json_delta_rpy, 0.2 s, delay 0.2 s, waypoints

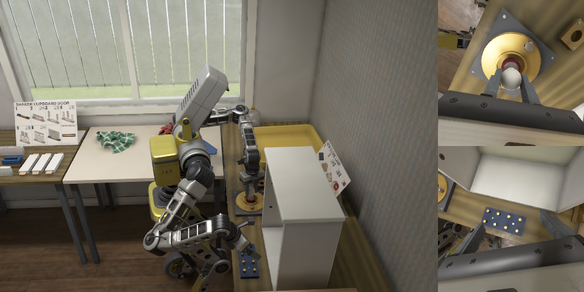R 187 -437 162, 55 15 -82, 26 -97 0, 110. L 328 -51 84, 0 0 -100, 98 19 0, 37. Base. Camera -136 -1310 1231, 20 81 -55, 97 -24 -1

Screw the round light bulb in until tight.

{"right": {"position": {"x": 0.3, "y": 0.2, "z": -0.2}, "rotation": {"roll": 0.3, "pitch": 0.0, "yaw": 0.9}}, "left": {"position": {"x": 0.4, "y": -0.3, "z": 1.4}, "rotation": {"roll": -0.1, "pitch": -0.5, "yaw": -7.8}, "grip": 0.46}, "base": {"forward": -0.6, "left": 0.0, "turn_left": 0.0}}
